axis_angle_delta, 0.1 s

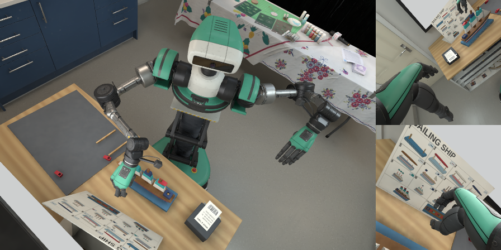R 600 -173 187, 2 2 -100, 97 -23 1, 27, tips 15 26 125, 24 68 125, 6 68 126, -10 40 66, -22 39 59. L 297 412 364, 0 0 -100, -87 49 0, 96, tips 15 12 123, 21 -106 124, 4 -106 125, -13 -107 122, -28 -104 102. Base. Camera 894 -8 1146, -59 -1 -81, -25 95 17

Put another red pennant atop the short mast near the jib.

right position: 2.1 -5.2 -1.8; rotation: -0.21 -0.79 -0.57 0.5; gripper: 2.7; thumb: -0.1 0.0 0.0; index: 0.0 0.0 0.0; middle: 0.0 0.0 0.0; ring: 0.0 0.1 -0.1; little: 0.1 0.0 -0.1
left position: 0.0 0.0 0.0
base: 0.0 0.0 0.0
